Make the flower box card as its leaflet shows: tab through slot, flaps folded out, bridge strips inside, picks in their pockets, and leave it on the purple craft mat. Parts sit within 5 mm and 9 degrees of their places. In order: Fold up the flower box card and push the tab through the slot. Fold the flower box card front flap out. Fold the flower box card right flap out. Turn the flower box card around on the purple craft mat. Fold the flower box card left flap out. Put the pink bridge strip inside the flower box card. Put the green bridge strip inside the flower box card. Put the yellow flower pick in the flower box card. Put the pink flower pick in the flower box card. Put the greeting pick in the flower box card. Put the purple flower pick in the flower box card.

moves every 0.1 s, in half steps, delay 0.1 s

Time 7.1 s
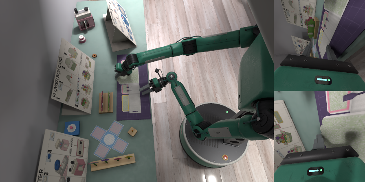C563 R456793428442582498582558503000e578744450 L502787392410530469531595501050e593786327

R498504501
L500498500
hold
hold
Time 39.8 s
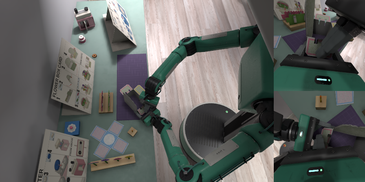C563 R508782356482591462409500542000e576741449 L500791366438534571575500566081e550714256

hold
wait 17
R506482501
R506464501
R496450508
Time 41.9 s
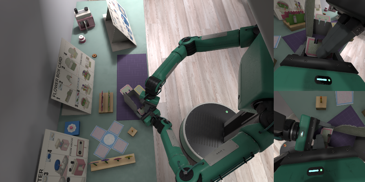C563 R508779356482591462409500542000e576741449 L500791366438534571575500566081e550714256

R487444519 L501498502500500500525
R480426527
R477410529
R478402533498502501500
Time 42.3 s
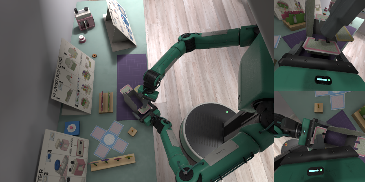C563 R505766360482591462409500542000e574735451 L500791366438534571575500566106e550714256

R483404540497502503500 L504496499
R495420556493500504500 L512490490
R509436573489498506500 L523486478
R520452587485500507500e535514583 L535480466
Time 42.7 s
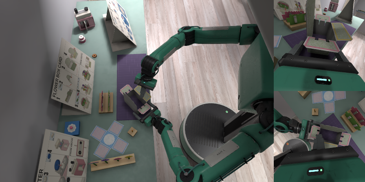C563 R502749369480589459410499543000e572726457 L502790365438534571575500566106e551713255

R527464592484500508500e544526585 L542476460
R529470592482498510500 L552470450497502500500
R529472592482498510500 L562464446493504495500e552474434
R529470592482500510500 L568454454487508490500e556464433
